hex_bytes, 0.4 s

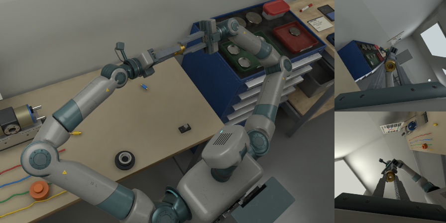R 185 834 857, -78 -7 -62, 30 83 -47, 28. L 151 831 830, 78 8 62, 30 -92 -26, 39. Camera 1316, 13 82 56, 99 -15 0

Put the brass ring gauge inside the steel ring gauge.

7FE7FF72D80080080094D7C37B26EA8E17A1814C57
